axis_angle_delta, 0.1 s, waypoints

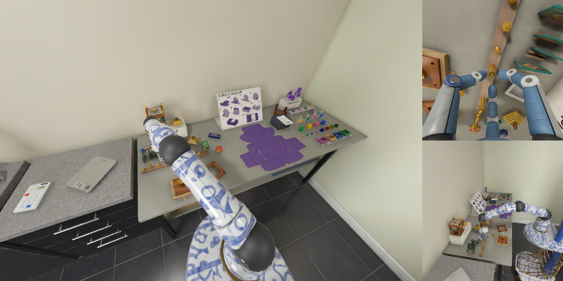R 617 259 83, -1 0 -100, 98 -18 -1, 26, tips 0 -21 147, 18 10 146, -18 11 147. Base. Camera 19 129 759, 68 -19 -70, -27 -96 0

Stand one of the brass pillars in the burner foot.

position: 0.0 0.0 -3.4; rotation: -0.07 0.18 0.98 0.3; gripper: 1.4; thumb: 0.0 0.8 0.0; index: -0.5 -0.3 0.0; middle: 0.5 -0.4 0.0
